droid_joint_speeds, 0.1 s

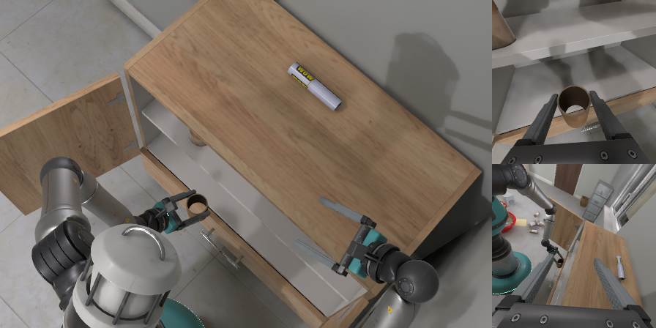R joints 74 25 -23 80 -71 107 -57, 418 -44 1036, -17 82 -54, 90 36 26, 80. L joints 20 53 -91 88 -55 -49 -49, 355 253 475, 84 -4 -54, -4 -100 0, 62. Torso joints 66. Camera 86 -171 2166, 25 25 -94, 80 -59 6

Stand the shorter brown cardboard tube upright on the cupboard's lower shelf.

[-0.05, 0.01, 0.00, 0.05, -0.01, -0.02, -0.01, 0.00, -0.03, -0.05, 0.01, -0.08, -0.05, 0.01, 0.05, 0.24, -0.092]
